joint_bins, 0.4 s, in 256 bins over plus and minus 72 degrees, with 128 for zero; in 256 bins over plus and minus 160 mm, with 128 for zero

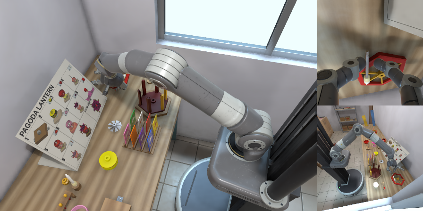R joints -13 49 -31 84 -3 43 -25, 748 -168 48, 22 -32 -92, 98 7 20, 13, tips 0 -20 176, 30 119 162, 0 17 178, -30 125 157. Torso joints 680. Base. Camera 189 511 970, 25 -55 -79, -92 -38 -2

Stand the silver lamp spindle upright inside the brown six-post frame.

127 128 127 131 129 123 130 24 128 128 128 128 128 128 128 128 128 128 128 128 128 128 128 128
